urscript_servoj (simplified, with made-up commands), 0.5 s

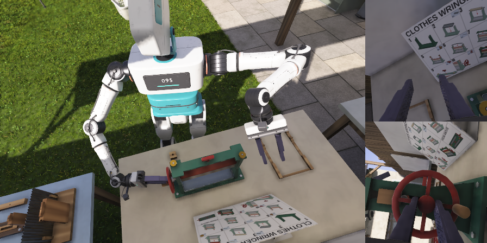R joints 48 36 -81 60 -7 65 -34, 488 -46 120, 3 100 0, 0 0 -100, 31. L joints 135 73 -120 124 -110 87 45, 482 400 347, 53 31 -79, 3 -94 -35, 50. Torso joints 389. Base. Camera 726 113 1017, -54 -7 -84, 1 100 -9
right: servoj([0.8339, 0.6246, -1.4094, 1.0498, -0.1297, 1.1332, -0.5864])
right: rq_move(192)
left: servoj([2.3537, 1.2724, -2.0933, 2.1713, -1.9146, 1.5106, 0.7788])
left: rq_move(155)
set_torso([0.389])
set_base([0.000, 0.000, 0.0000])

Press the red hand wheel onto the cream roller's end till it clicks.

right: servoj([0.8313, 0.6237, -1.4087, 1.0484, -0.1300, 1.1340, -0.5898])
right: rq_move(158)
set_base([0.000, 0.000, 0.0004])
